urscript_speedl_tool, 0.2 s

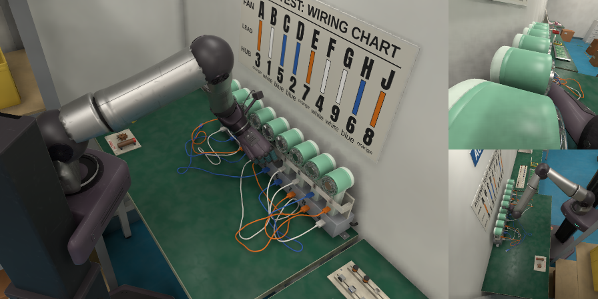R 158 825 910, 43 87 24, 48 1 -88, 2, tips 16 35 105, 19 58 108, 6 45 63, -10 43 56, -22 42 51. Base. Camera 901, 1 66 75, 100 -1 0

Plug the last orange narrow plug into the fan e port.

speedl(in_tool([0.000, 0.000, 0.000, 0.00, 0.00, 0.00]), a=5)
rq_move(254)
set_thumb([0.000, 0.000, 0.000])
set_index([0.000, 0.000, 0.000])
set_middle([0.000, 0.000, 0.000])
set_ring([0.000, 0.000, 0.000])
set_little([0.000, 0.000, 0.000])
set_base([0.000, 0.000, 0.00])
